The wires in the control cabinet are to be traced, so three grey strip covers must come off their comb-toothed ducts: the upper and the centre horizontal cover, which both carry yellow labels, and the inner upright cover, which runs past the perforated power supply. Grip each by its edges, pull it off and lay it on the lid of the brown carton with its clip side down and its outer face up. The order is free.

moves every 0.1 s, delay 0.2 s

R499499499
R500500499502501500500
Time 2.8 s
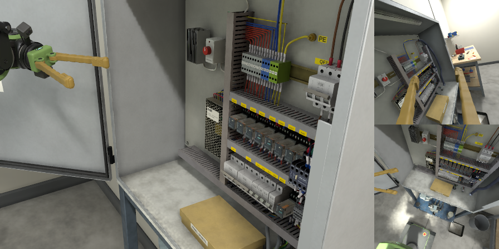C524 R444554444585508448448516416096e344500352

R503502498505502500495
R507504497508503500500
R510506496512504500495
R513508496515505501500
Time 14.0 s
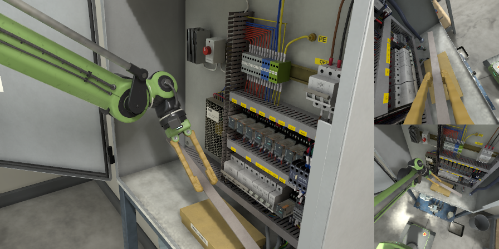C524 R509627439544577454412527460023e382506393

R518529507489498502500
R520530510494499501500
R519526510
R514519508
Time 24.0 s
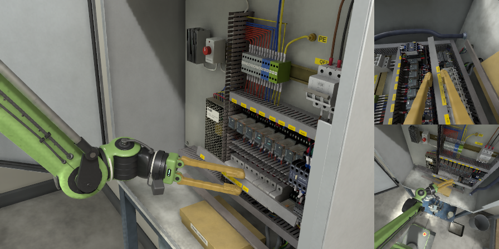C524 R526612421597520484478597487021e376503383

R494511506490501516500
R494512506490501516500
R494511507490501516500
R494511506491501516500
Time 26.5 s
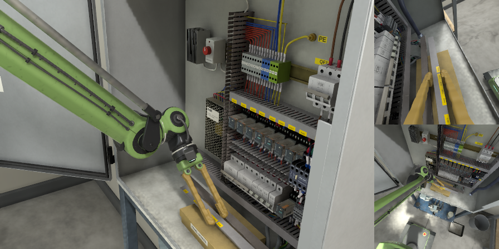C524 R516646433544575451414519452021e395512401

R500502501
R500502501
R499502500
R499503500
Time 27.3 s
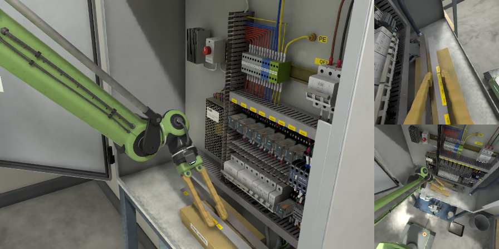C524 R516648434544575451414519452021e396513402

hold
hold
hold
R500499500500500500510
R500499500500500500508
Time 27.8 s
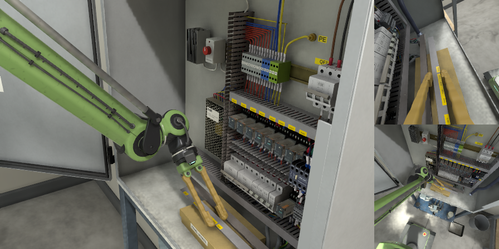C524 R516648433544575451414519452021e396513402

R500498500
hold
R499499499
hold
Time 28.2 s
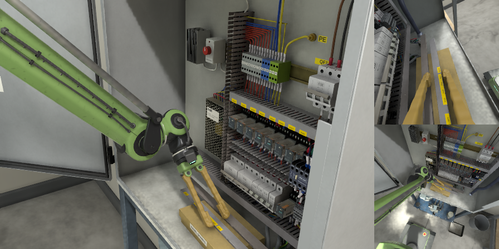C524 R516647434544575451414519452030e396513402

hold
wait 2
R499490500501500499500
R499481499502500498500
R501476495504500494500
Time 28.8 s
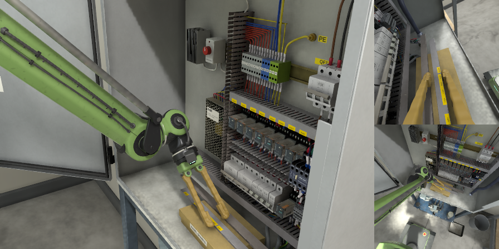C524 R516646434544575451414520452030e395512401

R505477490506500489500
R507476486508500486500
R508473485510499484503
R509471485510499483500
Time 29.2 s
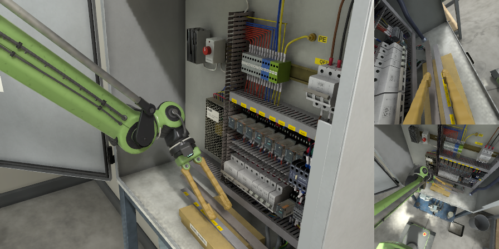C524 R518637430554572457418534455030e387508394

R509470486510499483500
R510469488510499483500
R510468489510499483500
R510467490509499483500
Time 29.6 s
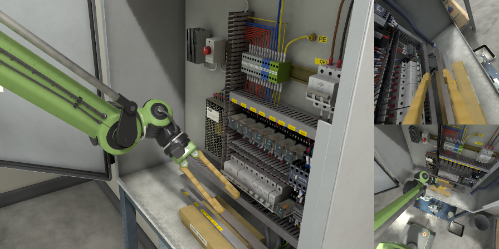C524 R521627425568565466427556460033e379504387

R510466492509499483500
R510465494510499483500
R511464495510499482500
R511463496510500482500
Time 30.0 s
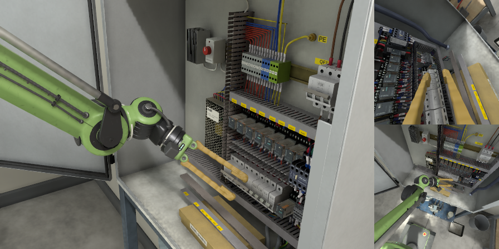C524 R527611421584549476446578470033e369501379

R511462496510500483500
R511462495510499483500
R510463495509499483500
R510463496509499483500
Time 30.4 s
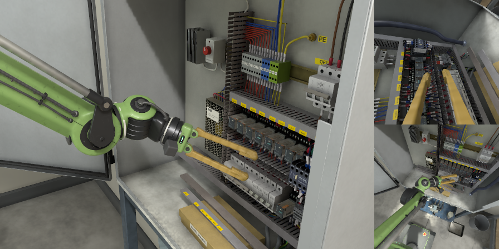C524 R532596420594531483466593483033e364500375

R510463496510500483500
R509466495509500484500
R508470497508499485500
R506475497506500488500
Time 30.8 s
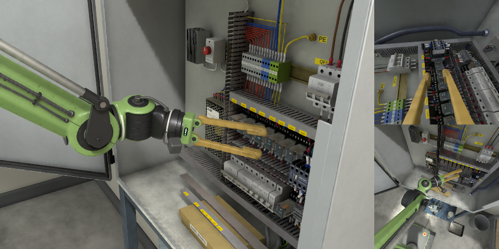C524 R536581418598511486488599495033e363499374

R504481497504500491500
R502489498502500495500
hold
hold
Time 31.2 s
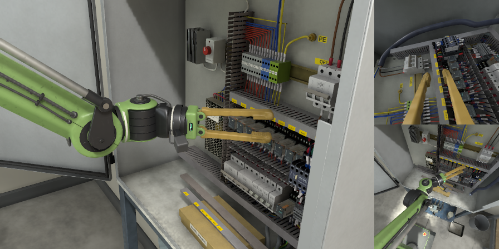C524 R538574417599500487501600502033e364500374

hold
R505498505
R511498510499500501500
R514498511
R511498508
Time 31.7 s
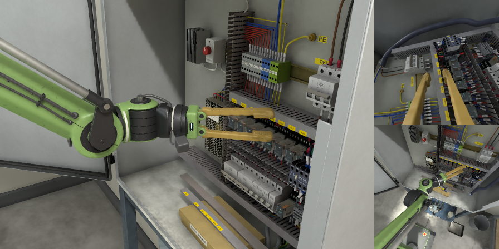C524 R540574419599499487501600502033e366500376

R508498506
R508499505
R504498503
hold
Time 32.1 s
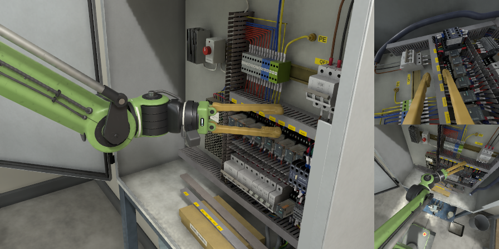C524 R545574422599500487500600501033e370501378

hold
R499499499500500500467
R499499499
hold
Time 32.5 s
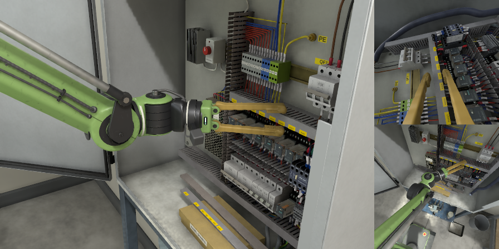C524 R546574423599500487500600501033e371501378

hold
hold
hold
hold
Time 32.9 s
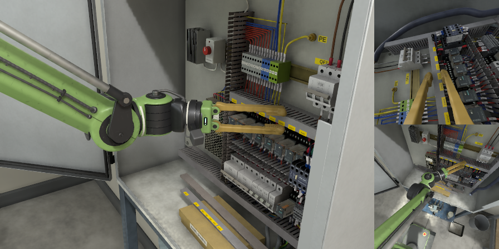C524 R546574423599500487500600501022e371501378

hold
hold
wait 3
R499497499
hold
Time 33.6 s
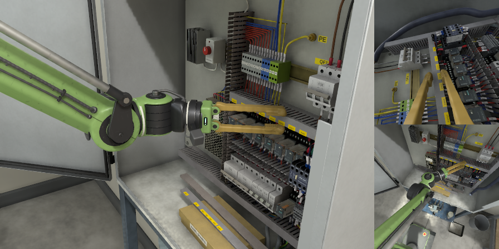C524 R546574423599500487500600501021e371501378

hold
R498497498
R497497497
R495497496
R494497495
R492497494
R491497494
hold
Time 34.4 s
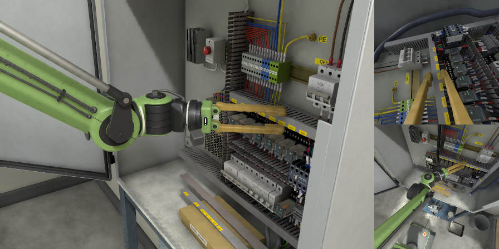C524 R546574423599500487500600501021e370501377

hold
R499498499
hold
R498498500
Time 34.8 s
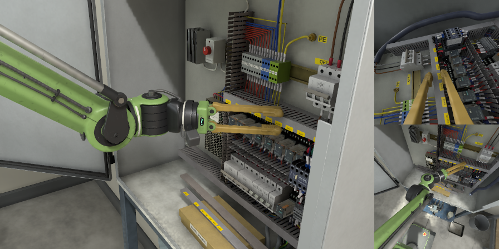C524 R544573422599500487500600501021e369500377

R494498506
R489498514
R485498519
R483498519
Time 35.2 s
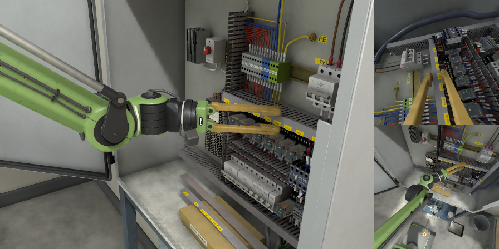C524 R542573424599500487500600501021e368500377

R478498520
R472498518
R464498509
R458499499500500501500
